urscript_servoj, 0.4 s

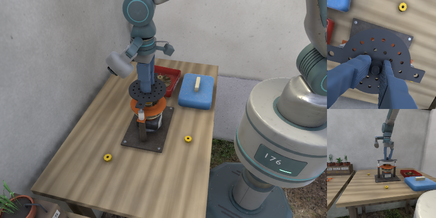R joints 62 24 105 0 52 10, 277 -456 193, 0 1 -100, 95 31 0, 20. Torso joints 163. Base. Camera 711 -124 620, -61 -38 -69, -52 85 0
servoj([1.0779, 0.4122, 1.8315, 0.0068, 0.8994, 0.1687])
rq_move(198)
set_torso([0.163])
set_base([0.000, 0.000, 0.0000])

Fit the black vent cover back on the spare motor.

servoj([1.0772, 0.4439, 1.8516, 0.0067, 0.8475, 0.1693])
rq_move(254)
